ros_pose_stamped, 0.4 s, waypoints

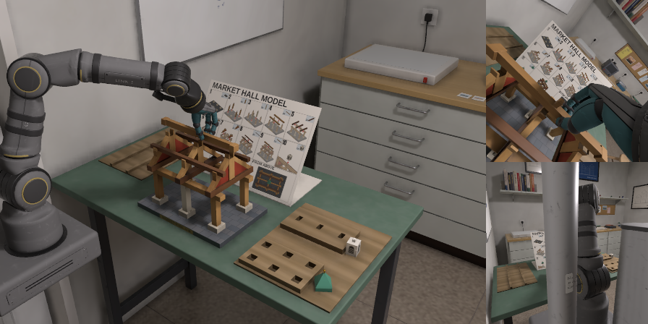R 460 -218 250, 0 5 -100, 100 -1 0, 7, tips 12 29 104, 17 49 105, 4 49 105. Base. Camera -396 -1023 803, 69 54 -48, 62 -79 0
pose: {position: {x: 0.4605, y: -0.2184, z: 0.2499}, orientation: {x: -0.710, y: -0.704, z: -0.017, w: 0.016}}
gripper: {position: 0.0070}
thumb: {thumb_x: 0.0124, thumb_y: 0.0291, thumb_z: 0.1043}
index: {index_x: 0.0169, index_y: 0.0486, index_z: 0.1052}
middle: {middle_x: 0.0037, middle_y: 0.0488, middle_z: 0.1053}
base: {forward: 0.0000, left: 0.0000, turn_left: 0.000}

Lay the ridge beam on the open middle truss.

pose: {position: {x: 0.4617, y: -0.2172, z: 0.2380}, orientation: {x: -0.704, y: -0.710, z: -0.019, w: 0.008}}
gripper: {position: 0.0000}
thumb: {thumb_x: 0.0129, thumb_y: 0.0430, thumb_z: 0.0993}
index: {index_x: 0.0171, index_y: 0.0395, index_z: 0.1017}
middle: {middle_x: 0.0035, middle_y: 0.0435, middle_z: 0.1032}
base: {forward: -0.0001, left: 0.0000, turn_left: 0.000}
